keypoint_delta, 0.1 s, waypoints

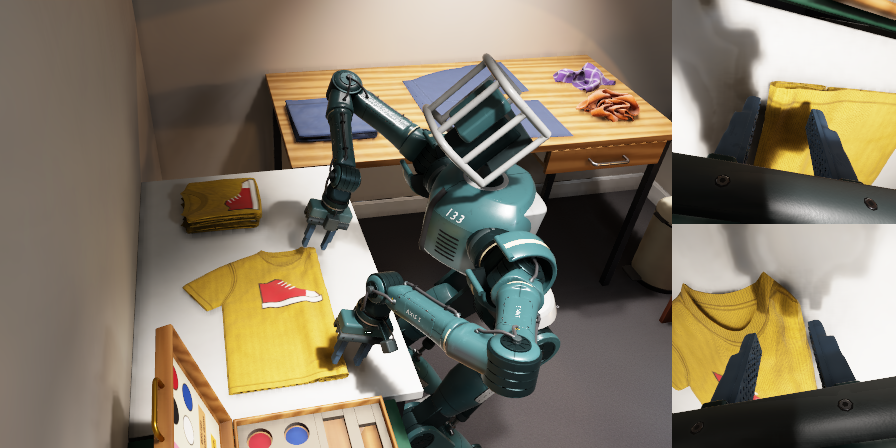R -18 1048 1225, -34 93 -9, 91 35 20, 42. L 61 1048 849, -32 95 -8, -93 -33 -19, 42. Base. Camera 1100, 2 63 78, 100 -4 0

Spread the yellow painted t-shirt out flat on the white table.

R474475496522517506542503510 L473476497524515504544501508 B500500500
